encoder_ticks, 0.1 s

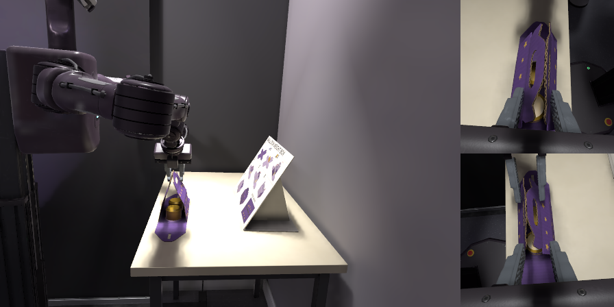R joints 82 60 -90 135 -52 -6 -95, 370 -45 185, 16 56 -81, 97 -26 1, 32. L joints 93 54 -113 113 -42 22 -133, 392 72 128, -17 -62 -77, -97 26 0, 35. Torso joints 732. Base. Camera 197 -996 471, 35 91 -22, 94 -35 5
2981,2734,1024,3582,1458,1975,964,32,3102,2662,763,3337,1569,2302,531,35,732,0,0,2048

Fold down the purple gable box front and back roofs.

2985,2773,1012,3588,1403,1987,944,0,3100,2660,761,3333,1572,2303,529,24,732,0,0,2048
